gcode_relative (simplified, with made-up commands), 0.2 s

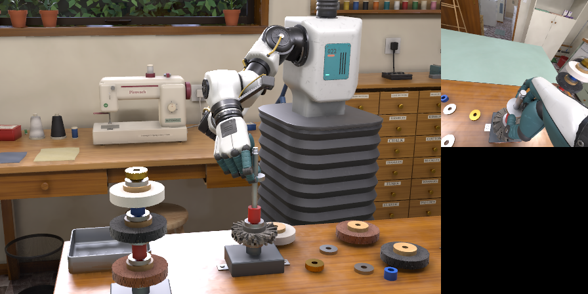R 582 -469 189, 19 36 -91, 88 -48 0, 21, tips 17 22 107, 17 71 108, 6 44 63, -10 41 57, -22 40 51. Base. Camera 1610 -899 551, -92 31 -25, 32 95 0

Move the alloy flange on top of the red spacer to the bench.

G91 G1 X-0.1 Y0.4 Z29.1 A0.0 B0.0 C0.0 S6.2
M100 (middle) 0.0 1.0 -0.5
M100 (ring) 0.1 0.9 -1.0
